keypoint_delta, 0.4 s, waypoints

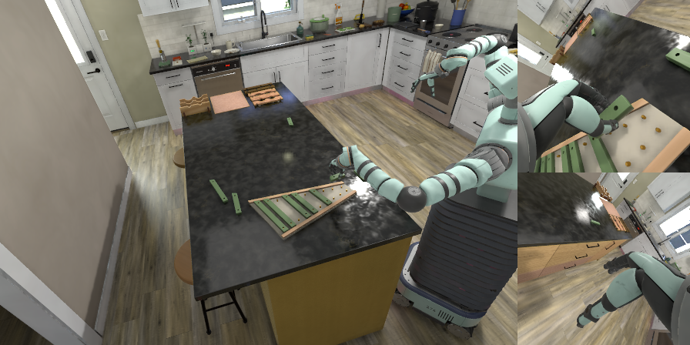R 724 634 1327, 0 100 0, -63 0 77, 81, tips 13 -10 103, 18 89 104, 3 90 105. L 266 875 1055, 0 100 0, 41 0 -91, 21, tips 13 -22 104, 18 -55 105, 4 -56 105. Base. Camera 976, -7 61 79, 99 12 0

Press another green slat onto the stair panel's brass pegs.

R500500500500500500500500500 L517513498482499511521499489t501489497i500506498m500504499 B500500500
